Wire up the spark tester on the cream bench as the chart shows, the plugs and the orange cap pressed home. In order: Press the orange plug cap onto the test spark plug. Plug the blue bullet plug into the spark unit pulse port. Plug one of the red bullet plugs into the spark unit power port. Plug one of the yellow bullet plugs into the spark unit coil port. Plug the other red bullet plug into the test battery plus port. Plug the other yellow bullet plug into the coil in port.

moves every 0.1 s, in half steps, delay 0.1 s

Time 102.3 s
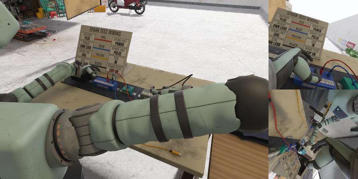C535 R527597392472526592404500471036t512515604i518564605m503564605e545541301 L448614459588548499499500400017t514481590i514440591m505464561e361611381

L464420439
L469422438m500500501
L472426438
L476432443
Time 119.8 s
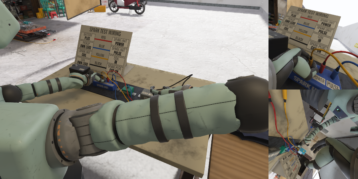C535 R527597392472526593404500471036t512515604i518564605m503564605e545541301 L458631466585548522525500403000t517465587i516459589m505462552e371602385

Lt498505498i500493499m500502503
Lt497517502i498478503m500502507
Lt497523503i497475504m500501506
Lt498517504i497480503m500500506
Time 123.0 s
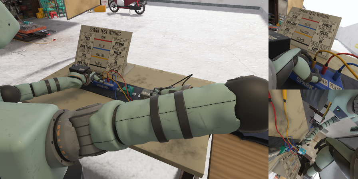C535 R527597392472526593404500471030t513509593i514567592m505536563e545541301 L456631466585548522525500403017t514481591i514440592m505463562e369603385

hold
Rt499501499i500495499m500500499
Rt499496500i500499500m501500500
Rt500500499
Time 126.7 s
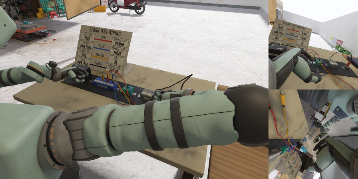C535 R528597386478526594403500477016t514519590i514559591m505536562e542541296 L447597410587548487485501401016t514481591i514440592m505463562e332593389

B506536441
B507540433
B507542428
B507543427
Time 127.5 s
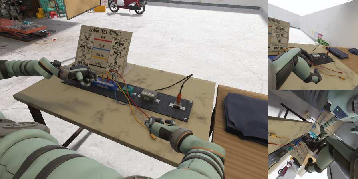C535 R521596345518526595402500518016t514519590i514559591m505536562e500541258 L457597401574548453446501416016t514481591i514440592m505463562e344593426

B504528454
B503522464
B502514477
B501506490
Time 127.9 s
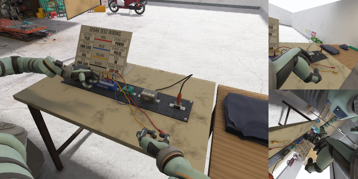C535 R516596334530526592405500531016t514519590i514559591m505536562e481541249 L460597397567548444436501423016t514481591i514440592m505463562e352593438

hold
hold
hold
hold
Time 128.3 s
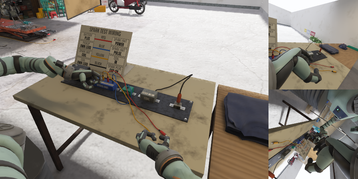C535 R516597333531526592405500532016t514519590i514559591m505536562e479541248 L461597396567548443435501424016t514481591i514440592m505463562e353593439

hold
hold
L498496499
hold
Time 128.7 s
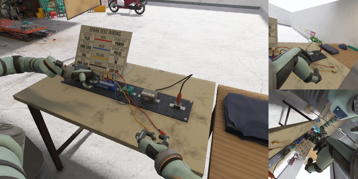C535 R516596333531526592405500532016t514519590i514559591m505536562e479541248 L460597397567548443435501424016t514481591i514440592m505463562e353593439

hold
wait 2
R497496500
R502500504499502502500
R510506513495508504500
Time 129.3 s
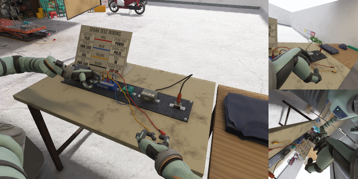C535 R516597333531526592405500532016t514519590i514559591m505536562e479541248 L460597396567548443435501424016t514481591i514440592m505463562e353593439

R519512525492514504500
R526516535490520507500
R534520541487526510500
R539522548486532515500
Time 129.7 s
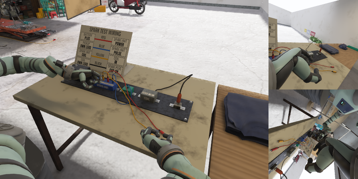C535 R521600338538532587409498541016t514519590i514559591m505536562e482543250 L460597396567548443435501424016t514481591i514440592m505463562e353593439

R544524554485538519500
R547526557484544523500
R548528559485552526500
R545528560484558531500
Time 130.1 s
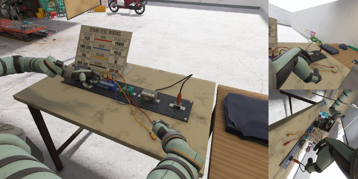C535 R532607349554548569424491565016t514519590i514559591m505536562e489547256 L460597396567548443435501424016t514481591i514440592m505463562e353593439

R540526556486562535500
R534524551489566534500
R525522547489568534500
R514520541490568533500
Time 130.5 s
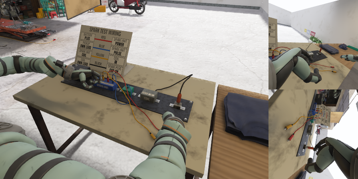C535 R542615361563569535465485592016t514519590i514559591m505536562e496553265 L460597396567548443435501424016t514481591i514440592m505463562e353593439

R503518535491568531500e527520564
R494512528492568527500
R484506523491564521500
R477502520492560517500
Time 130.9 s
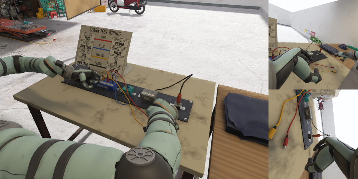C535 R544620368552585500519489598016t514519590i514559591m505536562e502557278 L461597396567548443435501424016t514481591i514440592m505463562e353593439

R472496516491556511500
R470490512492548507500
R470488510493542502500
R471484508493536500500e505512546
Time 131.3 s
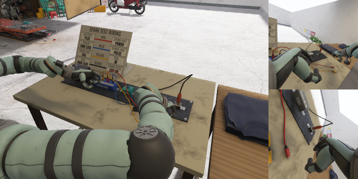C535 R539621371538589476557498582016t514519590i514559591m505536562e504559290 L460597397567548443435501424016t514481591i514440592m505463562e353593439

R474482508492528497500e503512542
R478484506494520495500e501506538
R484484505495516496500e500504526
R489490501497510498500
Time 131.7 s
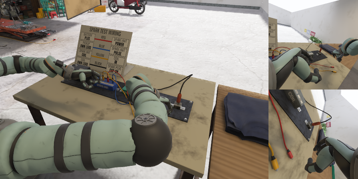C535 R533618372532587463575500566016t514519590i514559591m505536562e505561300 L460597397567548443435501424016t514481591i514440592m505463562e353593439

R493492502
hold
R497496498
hold
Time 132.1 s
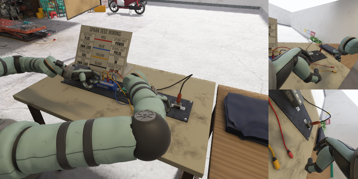C535 R532617373532587461577500564016t514519590i514559591m505536562e505561301 L460597397567548443435501424016t514481591i514440592m505463562e353593439

hold
hold
R498524499500502500500
R498550499
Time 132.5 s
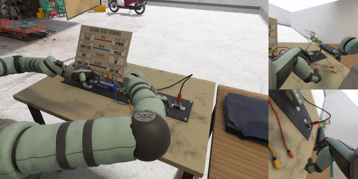C535 R532618372532587461577500564016t514519590i514559591m505536562e505561301 L460597396567548443435501424016t514481591i514440592m505463562e353593439

R498558499
R498556499501500498500
R497546500
R497532500
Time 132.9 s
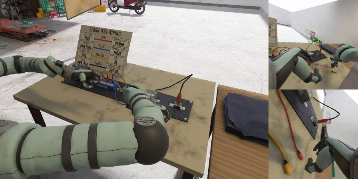C535 R532631372531587461578500563016t514519590i514559591m505536562e505567303 L460597396567548443435501424016t514481591i514440592m505463562e353593439

R497514498
R497502498
hold
hold
R498514496
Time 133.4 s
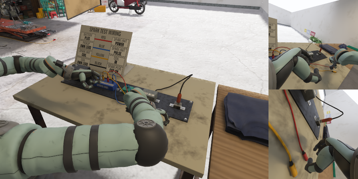C535 R532635372532587461578500563016t514519590i514559591m505536562e505570304 L460597396567548443435501424016t514481591i514440592m505463562e353593439

R499532492
R498532493
R498522496
hold
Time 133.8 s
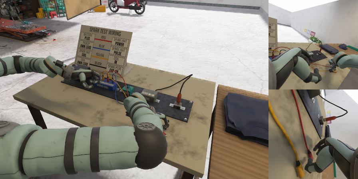C535 R532641371532587461578500563016t514519590i514559591m505536562e505573304 L460597396567548443435501424016t514481591i514440592m505463562e353593439

R498500499
hold
Ri499501501
Rt501502500i500498501
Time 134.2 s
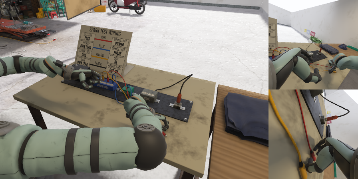C535 R532642371532587461578500563016t514519590i514559591m505536562e505574304 L460597396567548443435501424016t514481591i514440592m505463562e353593439

Rt501505500i500496501
hold
Ri501495500
Rt500502500i500495500
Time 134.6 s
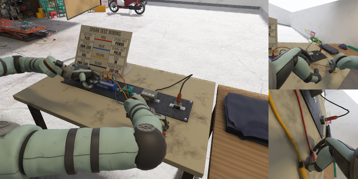C535 R533642371532587462578500563011t514523590i514557591m505536562e505574304 L460597397567548443435501424016t514481591i514440592m505463562e353593439

hold
Rt500502500i500496500
Rt500502500i500496500
Rt500502500i500496500
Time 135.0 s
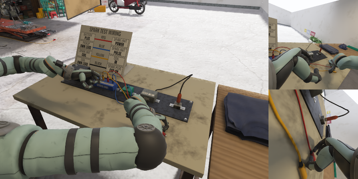C535 R533642371532587462578500563007t514525590i515553591m505536562e505574304 L460597396567548443435501424016t514481591i514440592m505463562e353593439

Rt500503500i500496500
Ri500496501
Rt500503501i500496501
Rt501502499i501497499
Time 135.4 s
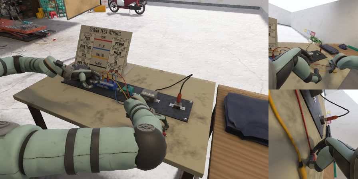C535 R533642371532587462578500563003t514527590i515550591m505536562e505574304 L460597396567548443435501424016t514481591i514440592m505463562e353593439

R497500498t501510494i502490494m500500498
Rt503518488i504483487m501500497
Rt503519488i504482487
Rt503521487i504481487m500500497
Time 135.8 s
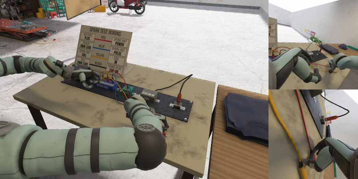C535 R533642371532587462578500563001t515529590i515548591m505536560e505574304 L460597396567548443435501424016t514481591i514440592m505463562e353593439

Rm500500497
hold
Ri504480486m500500497
hold
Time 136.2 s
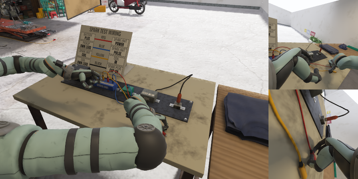C535 R532642371532587462578500563001t515529590i516548591m505536556e505573304 L460597396567548443435501424016t514481591i514440592m505463562e353593439

hold
Rm500500498e499486512
Re498466526
R496500499e496454528
Rt503519488i504482487m500501499e494452531
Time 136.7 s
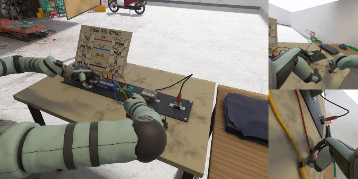C535 R532642371532587462578499563001t515529590i516548591m505536554e505569306 L460597396567548443435501424016t514481591i514440592m505463562e353593439

Rt503520486i504480485e491452538
Re487452543
Rm500501499e484454543
Re481456544
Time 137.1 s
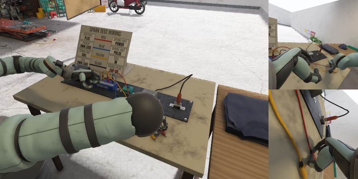C535 R532642371532587462577499563001t515529590i516548591m505537553e503558313 L460597396567548443435501424016t514481591i514440592m505463562e353593439

R498492499e481458538
R500474497502500501500e487464517
R500448497503500502500t502518489i503483488e495466486
R497424498505500504500t502514492i503486491m500500499
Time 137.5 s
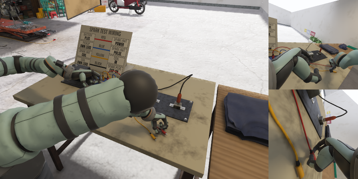C535 R533638371531587463577500563001t515529590i516548591m505538552e500548319 L461597397567548443435501424016t514481591i514440592m505463562e353593439

R496410499504500505500t501509495i502490494
R492404504505500506500t501510494i502489493
R482408517510500510500t502513493i502487491m500500501
R462422536515500514500t503515492i499485490
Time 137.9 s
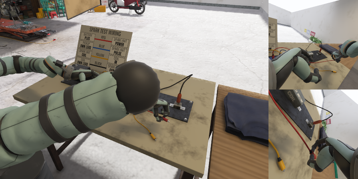C535 R531619372527590467577500564001t514530589i519548591m505538551e499539309 L460597396567548443435501424016t514481591i514440592m505463562e353593439

R445444551516500515500t504517491i502483488e486474512
R435466561518500516500t503515492i503485490e487482530
R432480566519498517500t502512494i502488492e489492537
R429486566519498517500t502510495i502489493
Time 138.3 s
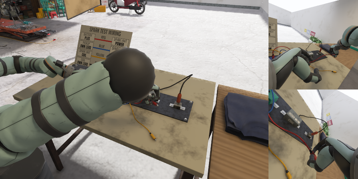C535 R519609385516597480577501564001t514529590i515548591m505538553e496533310 L460597397567548443435501424016t514481591i514440592m505463562e353593439

R430488565519500517500t503513493i503487491
R429488566519498517500t503515492i502485490
R429490566519498517500t503517490i502483487
R430490565521498519500t503519488i504482486
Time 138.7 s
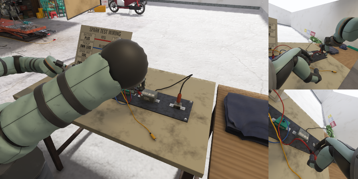C535 R503607400503600494576501565001t515529590i515548591m505538553e494532318 L460597396567548443435501424016t514481591i514440592m505463562e353593439

R430490565521498519500t504520488i505481486
R430490565519500517500e483504545
R430490565519500517500e481506548
R429488566521498519500e483512545
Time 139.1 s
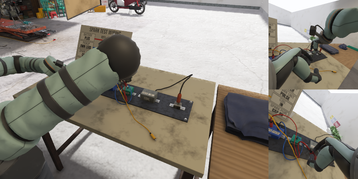C535 R487605416490599509575502566001t515530590i515548591m505538553e491533327 L460597397567548443435501424016t514481591i514440592m505463562e353593439

R432490566521498519500
R432490566519498517500
R430490565521498516500
R430492565522500517500
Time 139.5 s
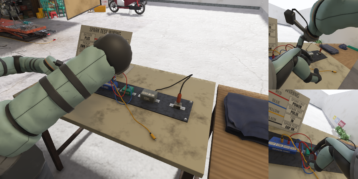C535 R469603434475594524574503567001t515530590i515548591m505538553e485537340 L460597397567548443435501424016t514481591i514440592m505463562e353593439

R431492563521500519500
R432490566521498519500e471528548
R432490566522498517500e469530547
R432492566521500516500e466536547
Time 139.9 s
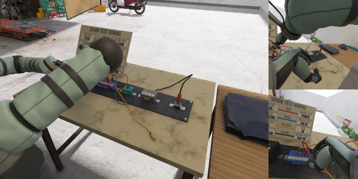C535 R455602448463586536573503568000t516530590i515548591m505538553e481541348 L460597397567548443435501424016t514481591i514440592m505463562e353593439

R432492566521500516500e461536548
R432492566522500517500
R433492564522500517500
R433492564522498517500
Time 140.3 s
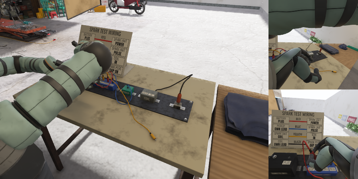C535 R439600463453574548573502569000t516530590i515547591m505538553e472548358 L460597397567548443435501424016t514481591i514440592m505463562e353594439

R434498563522498517500
R440506558519500517500e441556538
R452518546519500515500e444554530
R472524526515500509500e464546518
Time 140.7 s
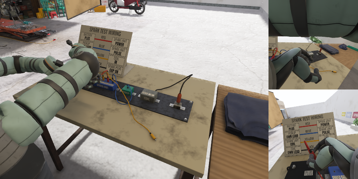C535 R425601478443560556571502570000t516530590i515547591m505538553e460559367 L460597397567548443435501424016t514481591i514440592m505463562e353593439

R491514508e484526508
R501504498503502502500t501518489e496512502
Rt501514492i504485489m500500499
Rt500510495i503489492
